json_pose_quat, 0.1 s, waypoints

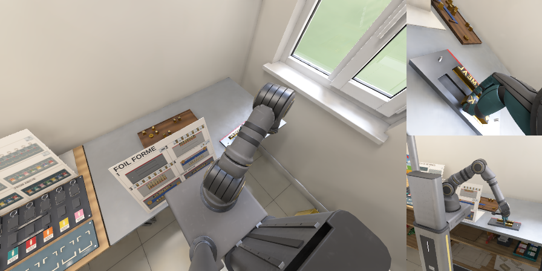R 249 -348 29, 0 -1 -100, 99 12 -1, 8, tips 13 24 105, 13 52 106, 6 36 56. Base. Head -34 58. Camera -4 118 766, 44 -30 -84, -57 -82 0
{"arm": {"position": [0.249, -0.348, 0.029], "rotation": [0.001, 0.662, 0.750, -0.004], "gripper": 0.008, "thumb": [0.013, 0.024, 0.105], "index": [0.013, 0.052, 0.106], "middle": [0.006, 0.036, 0.056]}, "base": [0.000, 0.000, 0.000], "head": [-0.602, 1.005]}

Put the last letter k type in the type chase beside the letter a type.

{"arm": {"position": [0.250, -0.347, 0.045], "gripper": 0.011, "thumb": [0.013, 0.021, 0.105], "index": [0.013, 0.054, 0.106]}}
